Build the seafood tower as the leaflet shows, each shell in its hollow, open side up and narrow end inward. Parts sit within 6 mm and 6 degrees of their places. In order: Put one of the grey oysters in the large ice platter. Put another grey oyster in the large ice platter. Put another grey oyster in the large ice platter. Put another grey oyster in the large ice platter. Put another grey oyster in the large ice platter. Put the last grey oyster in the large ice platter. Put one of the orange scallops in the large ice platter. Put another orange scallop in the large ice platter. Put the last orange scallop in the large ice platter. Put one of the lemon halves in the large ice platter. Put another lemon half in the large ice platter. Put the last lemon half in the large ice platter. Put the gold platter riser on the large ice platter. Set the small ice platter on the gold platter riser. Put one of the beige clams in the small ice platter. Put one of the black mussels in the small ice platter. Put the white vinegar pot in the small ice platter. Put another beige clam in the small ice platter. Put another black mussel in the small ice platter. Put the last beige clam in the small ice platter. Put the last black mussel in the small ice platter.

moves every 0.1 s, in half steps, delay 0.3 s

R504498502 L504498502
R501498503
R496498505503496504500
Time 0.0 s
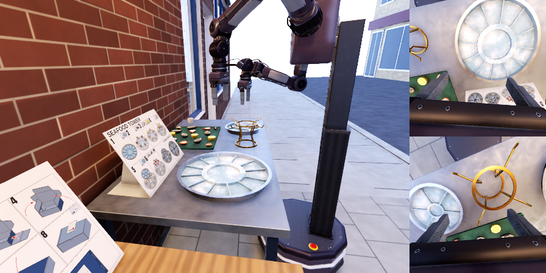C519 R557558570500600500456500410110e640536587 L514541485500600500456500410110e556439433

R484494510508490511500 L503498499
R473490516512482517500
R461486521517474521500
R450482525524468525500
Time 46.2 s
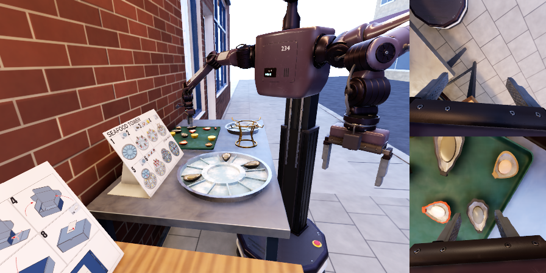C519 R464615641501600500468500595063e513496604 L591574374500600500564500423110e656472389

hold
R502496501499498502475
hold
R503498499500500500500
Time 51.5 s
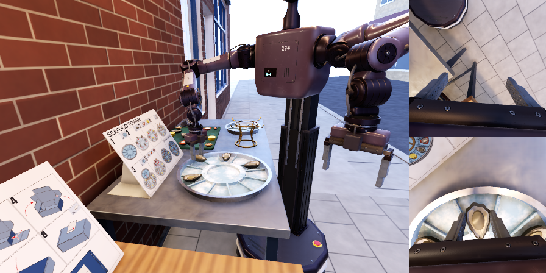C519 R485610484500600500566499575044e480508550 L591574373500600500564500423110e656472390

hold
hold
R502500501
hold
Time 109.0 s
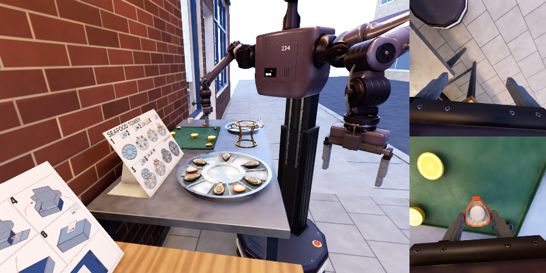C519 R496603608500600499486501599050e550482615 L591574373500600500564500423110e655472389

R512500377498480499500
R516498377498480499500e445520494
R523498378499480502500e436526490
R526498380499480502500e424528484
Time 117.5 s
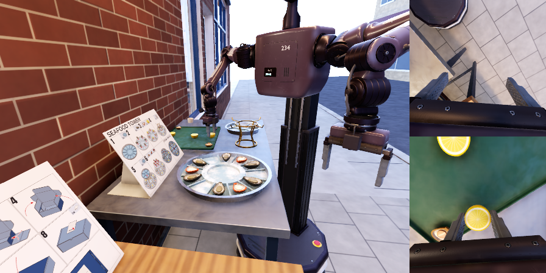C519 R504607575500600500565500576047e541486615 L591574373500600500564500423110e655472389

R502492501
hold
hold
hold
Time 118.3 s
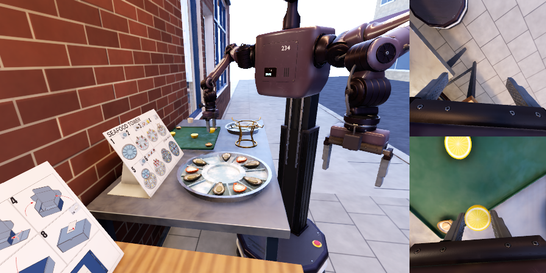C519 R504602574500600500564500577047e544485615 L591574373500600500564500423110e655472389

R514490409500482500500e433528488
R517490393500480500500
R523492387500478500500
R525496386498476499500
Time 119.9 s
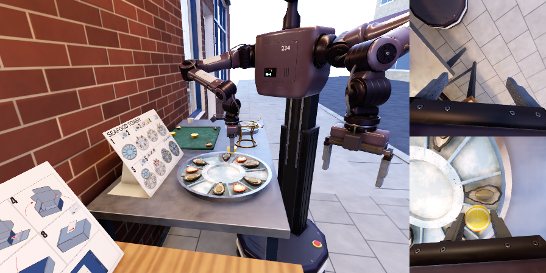C519 R532602481501600500502500600047e479506531 L591574373500600500564500423110e656472390

R556502414500478500500
R550504427498482499500
R538512447498488499500
R525524465498492499500
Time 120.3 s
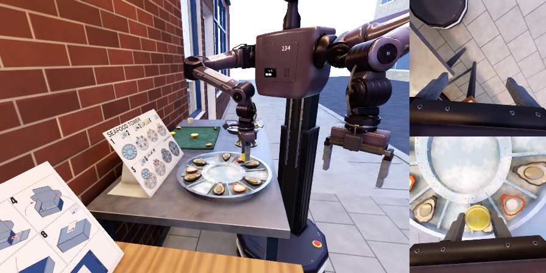C519 R544602460501600501485500599047e489504503 L591574373500600500564500423110e656472390

R512538484497494501500
R502544496
R499536502500500500500
R501522503500500500510
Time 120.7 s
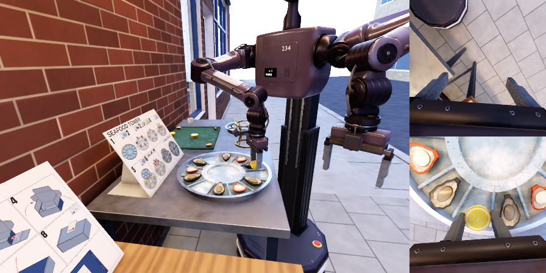C519 R549609453500600500479500598047e496508494 L591574373500600500564500423110e656472390

R501510503500500500508
hold
hold
hold
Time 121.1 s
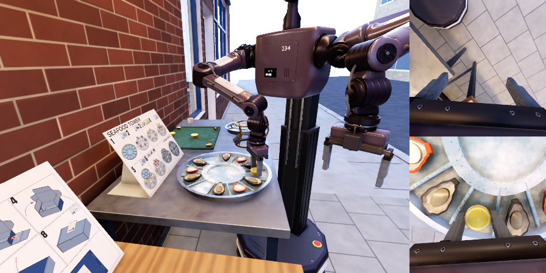C519 R549613453501600500479500598047e497512494 L591574373500600500564500423110e656472390

hold
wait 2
R501488503
R500474504499502502514
R497458507499504502500
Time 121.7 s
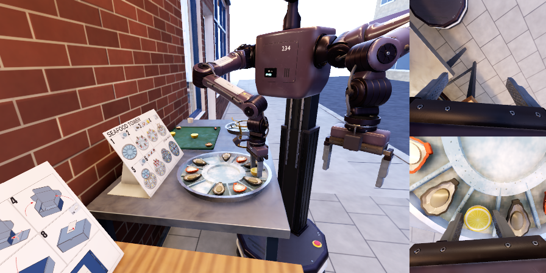C519 R549614453501600500479500598055e497512494 L591574373500600500564500423110e656472390

R492450516500508500500
R483462536500518500500e474478527
R472482555500528500500e466484544
R460494574500540500500e457498568
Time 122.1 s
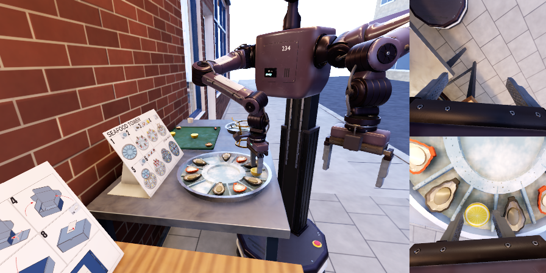C519 R549607454500600500481500598059e494508496 L591574373500600500564500423110e656472390

R453498590500548500500e454504589
R448500604500554500500e454500607
R445500607500556500500e462494617
R445500607500556500500
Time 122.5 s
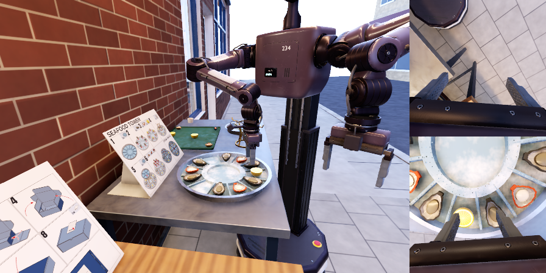C519 R541603467500600500506500600069e485506511 L591574373500600500564500423110e656472390

R446500605502556501500
R445502607502558501500
R445500607500558500500
R447500608500556500500
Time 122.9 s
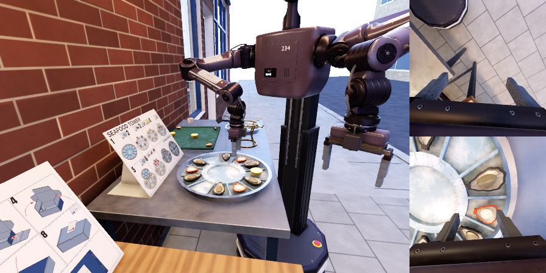C519 R527603493500600500552501585069e478505540 L591574373500600500564500423110e656472390

R445500607500556500500
R444500609500558500500
R445500607500558500500
R445500607500558500500
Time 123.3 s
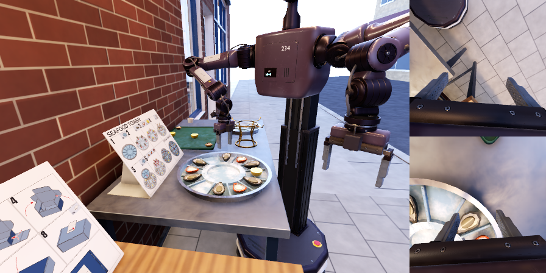C519 R517603513500600500581501559069e487501577 L591574373500600500564500423110e656472390

R445500607502556501500e607484586
R443500606502556501500e600490570
R444500604500558500500e590492549
R446500605500558500500e576494536
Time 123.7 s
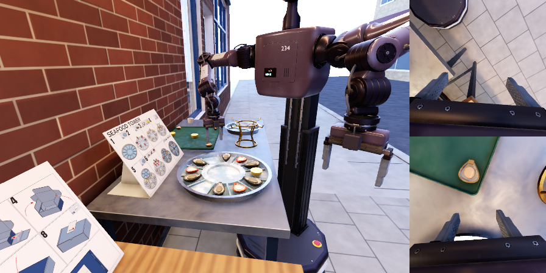C519 R502603540500600500599500513069e511496603 L591574373500600500564500423110e656472390

R446500605500556500500e561498525
R448500604500556500500
R449498598502554501500
R454500587502548501500
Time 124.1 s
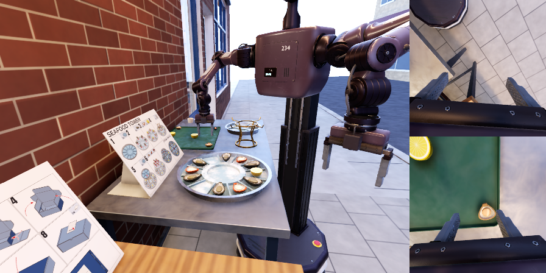C519 R492603560500600500597500474069e529495612 L591574373500600500564500423110e656472390

R462500575502540501500e510504502
R472498560500532500500e506510501
R479498545500524500500
R485500531502516501500
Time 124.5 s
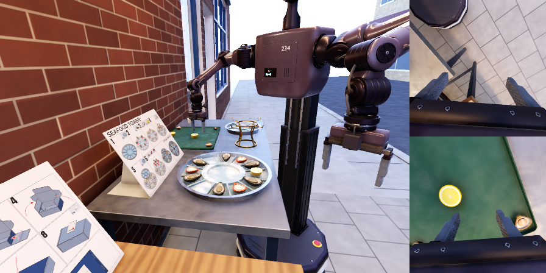C519 R481604580500600500579500439069e534494614 L591574373500600500564500423110e656472389

R491500518502510501500
R497498507
R501498503
R502498501499500502500
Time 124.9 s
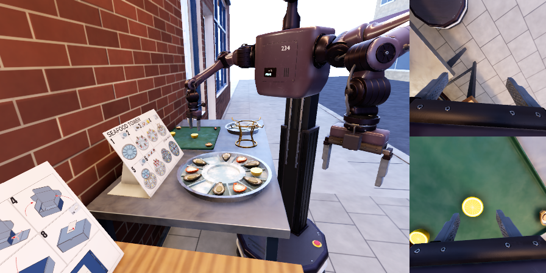C519 R476604589500600500568500427069e534495614 L591574374500600500564500423110e655472389

hold
R502500501
R502512501
R501526503
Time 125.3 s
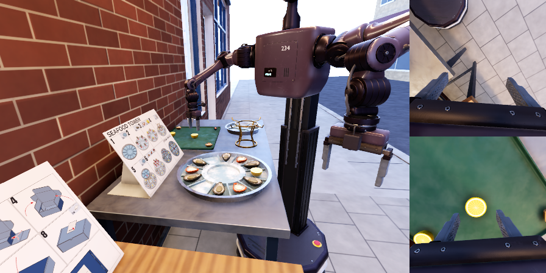C519 R475603590500600500567500426069e534495614 L591574373500600500564500423110e655472389

R500540504
R499550506
R500542504
R502526501e485508495
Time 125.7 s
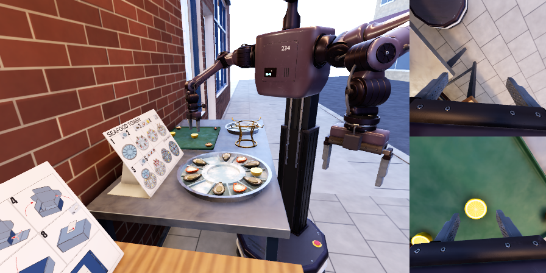C519 R475608590500600500567500426069e531495613 L591574373500600500564500423110e655472389

R504510500e495506497
Re500502500
R502498501
R502500501500500500475
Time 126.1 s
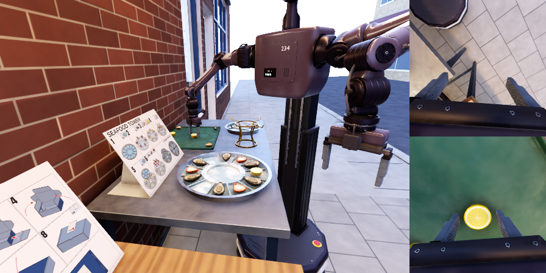C519 R475616591500600500567500426069e527497612 L591574374500600500564500423110e656472390

hold
hold
hold
hold
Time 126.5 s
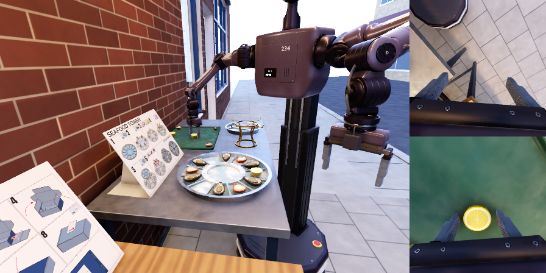C519 R475616591500600500567500426069e527497612 L591574373500600500564500423110e656472390

hold
hold
R502492501
R502482501
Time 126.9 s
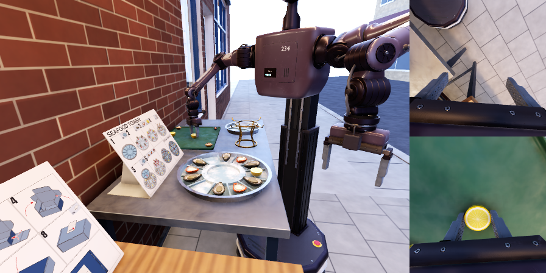C519 R475616591500600500567500426047e527497612 L591574373500600500564500423110e656472390

R503466499
R503454499
R502452501e525498508
R502458501
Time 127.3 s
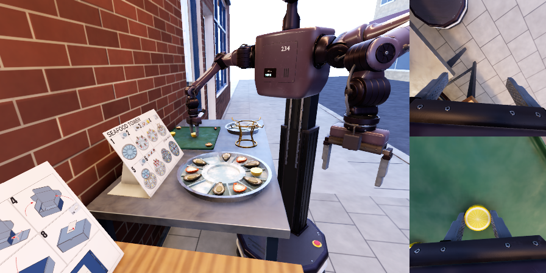C519 R475612591500600500567500426047e529496612 L591574374500600500564500423110e656472390

R500470500
R502482501
R503490499
hold
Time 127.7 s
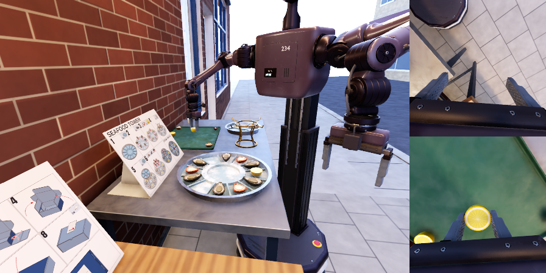C519 R475603591500600500567500426047e534495614 L591574374500600500564500423110e656472390

hold
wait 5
R505498489498498499500
R508498477498496499500
R513498458500492500500
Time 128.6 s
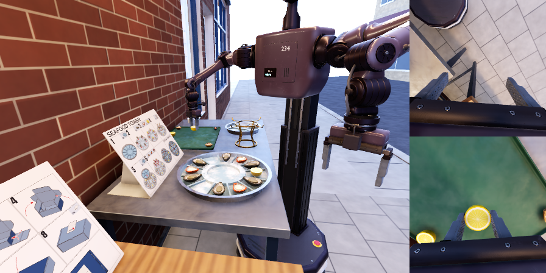C519 R475602591500600500567500426047e535495614 L591574373500600500564500423110e656472390

R519498436500486500500
R525500414500482500500e477506493
R530500399500478500500e466512488
R532498391500476500500
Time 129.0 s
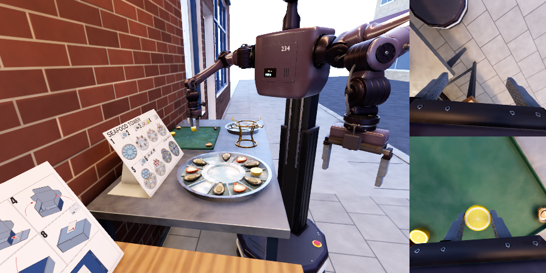C519 R477602584500600500571500429047e533495613 L591574374500600500564500423110e656472390

R533498389500478500500
R533498387500478500500
R533498387500476500500
R533498389498476499500
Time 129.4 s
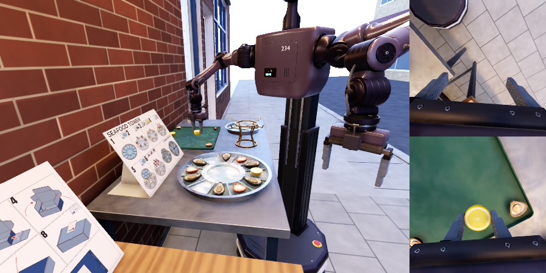C519 R484602561500600500582500442047e522496610 L591574373500600500564500423110e656472389

R533498389498476499500
R531498388499476502500
R533498389500478500500e406502395
R533498389498478499500e419500382
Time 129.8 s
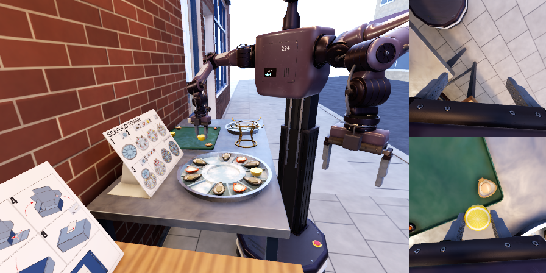C519 R491602536501600500591500458047e502497597 L591574373500600500564500423110e656472390

R529498392498478499500e434502378
R530500404498480499500e450502386
R525502419500482500500e464506403
R517512442500486500500e481516424
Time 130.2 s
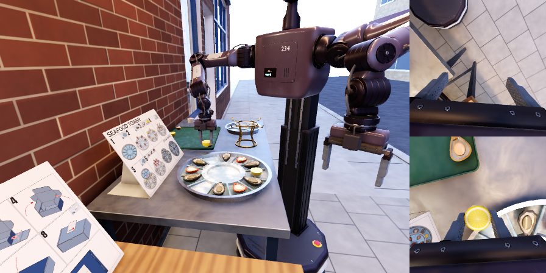C519 R498602508500600500597500476047e484497572 L591574373500600500564500423110e656472390

R514526462498490499500e489516448
R506538483
R501542498
R500534504
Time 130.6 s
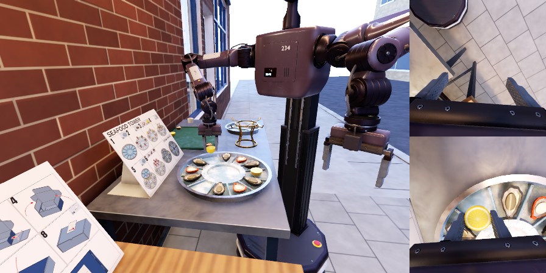C519 R502606494501600500599499487047e479500554 L591574373500600500564500423110e656472390

R501522503499500502508
R501510503
hold
R499500502
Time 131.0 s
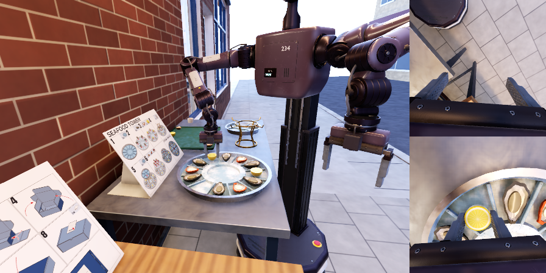C519 R503613493501600500599499487047e479504552 L591574373500600500564500423110e656472390

hold
hold
hold
hold
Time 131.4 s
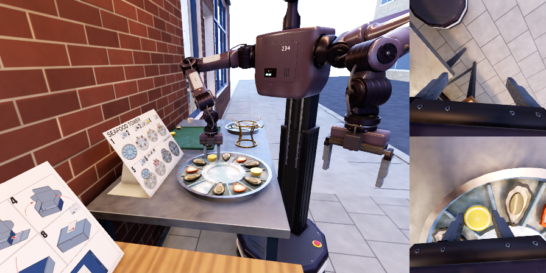C519 R502614493500600500599500487055e479504552 L591574373500600500564500423110e656472390

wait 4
R499488502
R498474504500500500514
R498460510500502500500
R491452518502506501500
R481462535503514499500
